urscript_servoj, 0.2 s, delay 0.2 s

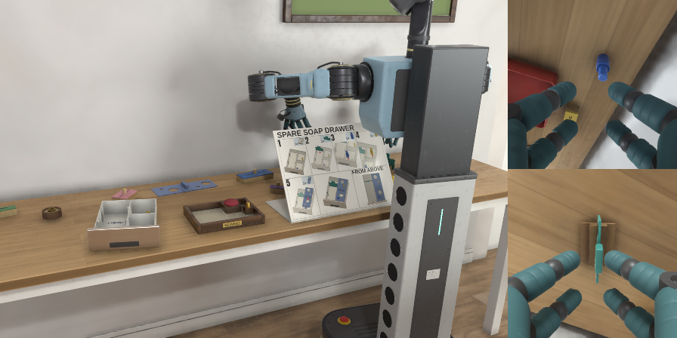R joints 88 47 -105 100 85 -74 -69, 475 -202 115, 0 -1 -100, -54 84 0, 18, tips 19 -17 131, 19 17 131, -19 17 131, -19 -17 131. L joints 78 48 -86 91 -91 75 69, 521 184 149, 4 -22 -98, 90 44 -6, 24, tips 19 20 131, 19 -20 131, -19 -20 131, -19 20 131. Torso joints 658. Base. Camera -1317 928 669, 91 -28 -32, -29 -96 2
servoj([1.5344, 0.8248, -1.8280, 1.7453, 1.4884, -1.2983, -1.2064]) # right
rq_move(213) # right
set_thumb([0.019, -0.017, 0.131]) # right
set_index([0.019, 0.017, 0.131]) # right
set_middle([-0.019, 0.017, 0.131]) # right
set_ring([-0.019, -0.017, 0.131]) # right
servoj([1.3616, 0.8353, -1.5035, 1.5967, -1.5821, 1.3062, 1.2011]) # left
rq_move(200) # left
set_thumb([0.019, 0.020, 0.131]) # left
set_index([0.019, -0.020, 0.131]) # left
set_middle([-0.019, -0.020, 0.131]) # left
set_ring([-0.019, 0.020, 0.131]) # left
set_torso([0.658])
set_base([0.000, 0.000, 0.0000])

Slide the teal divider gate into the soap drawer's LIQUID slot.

rq_move(212) # right
set_index([0.019, 0.018, 0.131]) # right
set_middle([-0.019, 0.018, 0.131]) # right
set_ring([-0.019, -0.018, 0.131]) # right
servoj([1.4641, 0.7530, -1.6305, 1.5856, -1.6146, 1.2695, 1.3569]) # left
rq_move(199) # left
set_index([0.019, -0.021, 0.131]) # left
set_middle([-0.019, -0.021, 0.131]) # left
set_ring([-0.019, 0.020, 0.130]) # left
set_base([0.000, 0.000, -0.0001])
